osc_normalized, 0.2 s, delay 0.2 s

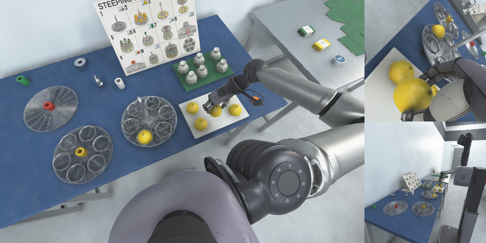R 314 -262 91, 0 -1 -100, 17 99 -1, 46, tips 12 9 104, 20 67 105, 5 67 105, -8 34 50. Base. Head -24 67. Camera 102 -26 644, 36 -16 -92, -41 -91 0

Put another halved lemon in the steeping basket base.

[0.126, 0.241, 0.008, 0.000, 0.000, 0.000, 0.23, 0.000, 0.000, 0.000, 0.000, 0.000, 0.000, 0.000, 0.000, 0.000, 0.000, 0.006, -0.003, 0.000, 0.000, 0.000, 0.000, 0.000]
